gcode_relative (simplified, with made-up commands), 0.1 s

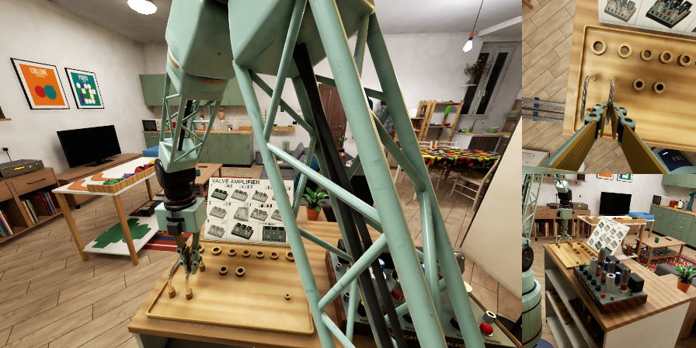R 600 270 980, 0 0 -100, -38 -92 0, 10. Base. Head -17 20. Camera 69 183 1485, 90 -27 -34, -29 -96 0

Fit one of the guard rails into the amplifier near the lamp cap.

G91 G1 X0.0 Y0.0 Z0.0 A0.0 B0.0 C0.0 S0.0
